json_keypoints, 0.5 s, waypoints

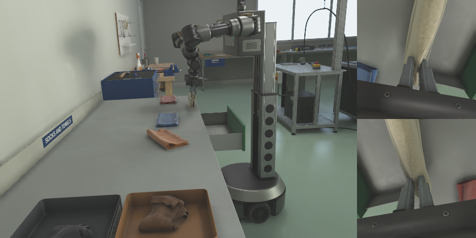R 389 -93 925, 9 6 -99, 99 -10 8, 9. L 407 83 927, 7 -8 -99, -99 10 -7, 11. Base. Camera 723 2016 1321, -10 -96 -27, -99 12 -5
{"right": {"points": [379.1, -100.5, 1044.7, 374.8, -91.6, 924.2, 404.1, -94.5, 926.6]}, "left": {"points": [399.0, 92.4, 1046.0, 391.5, 84.5, 925.6, 422.2, 81.4, 927.8]}, "base": [0.0, 0.0, 0.000]}

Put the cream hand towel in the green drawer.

{"right": {"points": [268.7, -93.5, 1028.2, 264.8, -83.1, 908.0, 289.8, -85.5, 909.6]}, "left": {"points": [287.4, 103.4, 1031.4, 280.8, 93.8, 911.3, 306.1, 91.5, 912.8]}}
